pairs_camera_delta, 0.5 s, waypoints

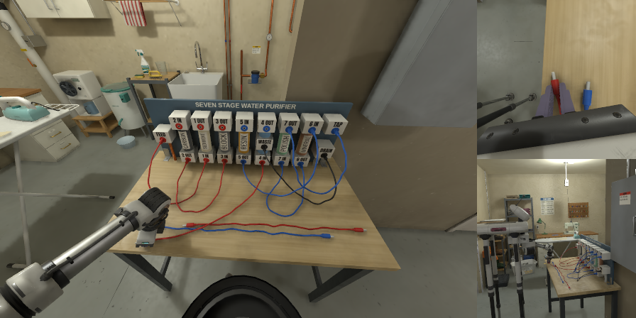R -325 285 558, -42 74 52, -20 -64 74, 13. Base. Camera 594, 0 -76 -65

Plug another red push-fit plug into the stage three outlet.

position x=+71 y=-131 z=-40 rotation rx=+0.1 ry=+24.2 rz=+20.8 grip=-13 | base forward=+0 left=+0 turn_left=+0.0
